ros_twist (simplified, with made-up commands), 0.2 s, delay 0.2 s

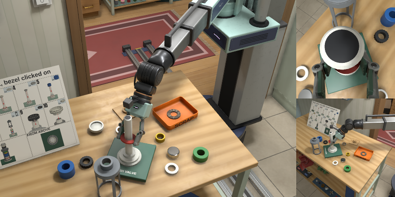R 748 541 118, 52 40 -75, 62 -79 0, 51. Camera 1029 1316 1021, -31 -68 -66, -91 41 1

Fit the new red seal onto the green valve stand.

twist: {linear: {x: 0.003, y: -0.002, z: -0.056}, angular: {x: 0.00, y: 0.00, z: 0.00}}
gripper: {position: 0.046}
